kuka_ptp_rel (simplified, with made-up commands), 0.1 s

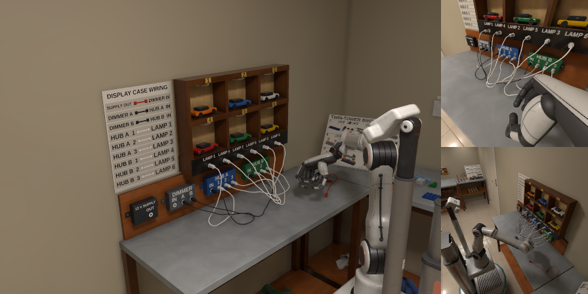R joints 45 8 97 15 99 -90, 494 -174 87, -15 47 -87, 96 27 -2, 6, tips 24 47 154, 25 87 157, 9 61 105, -14 57 94, -30 56 84. Torso joints 290. Base. Camera -486 1177 835, 73 -61 -31, -65 -76 -4

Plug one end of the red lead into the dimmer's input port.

PTP_REL {A1 1.24, A2 3.98, A3 -4.43, A4 -1.87, A5 2.52, A6 -3.00}
GRIP(5.5)
